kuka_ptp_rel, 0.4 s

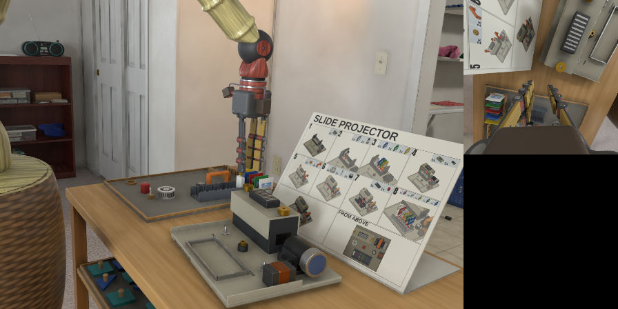R joints 15 20 31 83 0 47 68, 615 -157 145, -1 0 -100, -99 -12 1, 31. Torso joints 273. Base. Camera -126 -936 435, 64 73 -24, 76 -65 5

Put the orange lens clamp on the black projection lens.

PTP_REL {A1 -9.93, A2 3.66, A3 -1.22, A4 -3.91, A5 -0.31, A6 1.43, A7 -22.97}
